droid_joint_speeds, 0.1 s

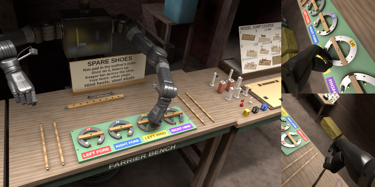R joints 90 66 -72 92 87 -71 6, 524 -357 301, 0 1 -100, 94 35 0, 10, tips 17 29 106, 17 65 108, 7 43 74, -10 40 66, -22 39 59. L joints 70 23 -68 46 81 -80 -65, 584 224 55, -4 38 -93, -11 92 38, 4, tips 17 -37 125, 24 -57 126, 5 -55 124, -10 -43 56, -22 -41 51. Torso joints 379. Base. Camera 1366 -294 920, -72 37 -59, 41 91 7

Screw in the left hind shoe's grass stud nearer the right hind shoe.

[0.00, 0.00, 0.00, 0.00, 0.00, 0.00, 0.00, 0.90, 0.000, 0.000, 0.000, 0.000, 0.000, 0.000, 0.000, 0.000, 0.000, 0.000, 0.000, 0.000, 0.000, 0.000, 0.000, 0.11, -0.24, -0.13, -0.33, -0.02, -0.54, -2.09, 1.00, 0.000, 0.000, 0.000, 0.000, 0.000, 0.000, 0.000, 0.000, 0.000, 0.000, 0.000, 0.000, 0.000, 0.000, 0.000, 0.000, 0.000, 0.000, 0.00]
